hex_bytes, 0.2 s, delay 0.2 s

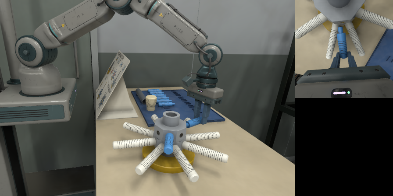R 198 290 630, -2 100 -1, -59 -1 81, 23. Base. Camera 391, 1 33 94, 100 -4 0

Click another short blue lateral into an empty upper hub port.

8458087F38007FF80CFED800800800
